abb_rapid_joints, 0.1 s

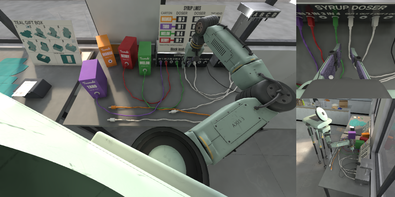R joints 44 96 -81 87 91 -89 21, 833 21 112, 19 8 -98, 39 -92 0, 25. Torso joints 606. Base. Head 24 57. Camera 220 29 542, 50 22 -84, 41 -91 0
MoveAbsJ [43.7,96.1,-80.6,87.1,91.4,-88.6,21.3], vmax, fine, tool0;
g_MoveTo 25.1;
Set_torso [605.9];
Set_base [0.0,0.0,0.0];
Set_head [24.0,56.9];

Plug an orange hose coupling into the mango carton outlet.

MoveAbsJ [44.2,95.9,-80.2,89.1,91.5,-88.7,21.0], vmax, fine, tool0;
Set_base [-0.2,0.1,0.0];
Set_head [24.1,56.8];
